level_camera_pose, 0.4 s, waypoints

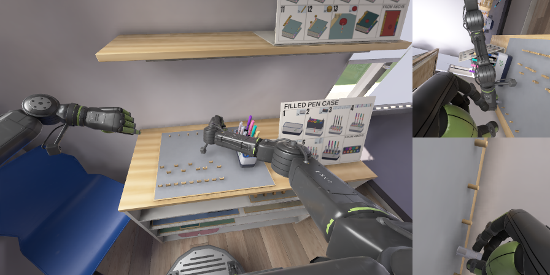R 98 541 602, 72 52 47, -55 0 84, 2, tips 18 33 125, 21 56 122, 5 44 114, -9 34 64, -20 35 59. L -257 361 382, 36 78 52, -93 26 26, 5, tips 22 -31 124, 21 -64 125, 5 -37 69, -9 -34 64, -20 -36 59. Base. Camera 584, 0 72 70, 100 0 0
R525635400572552547445500584002t500500500i500500500m500500500r500500500l500500500 L436590346536578552407526526005t500500500i500500500m500500500r500500500l500500500 B500500500

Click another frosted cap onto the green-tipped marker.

R526621395572552547445500584000t501500499i499492497m500497499l501499501 L436590346536578552407526526004i501500501r500501500l501500501
